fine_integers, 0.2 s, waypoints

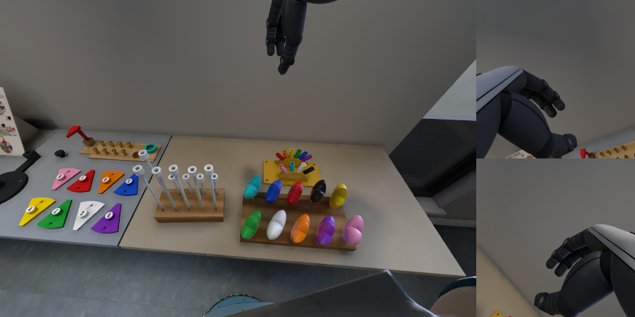R 440 -164 511, 23 -2 -97, 97 -9 23, 36, tips 15 21 124, 24 72 125, 6 72 125. L 508 300 656, 35 0 -94, -94 0 -35, 36, tips 15 -21 124, 24 -72 125, 7 -72 125. Base. Head -13 48. Camera 125 -18 624, 65 -15 -74, -23 -97 0
43953,-16422,51122,21902,19913,2362,3560,1502,2147,12426,2402,7218,12545,600,7197,12510,50761,29961,65581,-20330,20275,-3636,3572,1534,-2137,12411,2366,-7192,12525,660,-7226,12504,0,0,0,-2275,8364

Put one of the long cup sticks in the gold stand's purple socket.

43544,-12444,47302,22803,19650,1803,3638,1479,2083,12492,2334,7275,12562,597,7216,12516,50756,29972,65560,-20331,20277,-3643,3549,1537,-2188,12430,2372,-7150,12528,638,-7152,12518,-33,-17,-2,-2267,8362
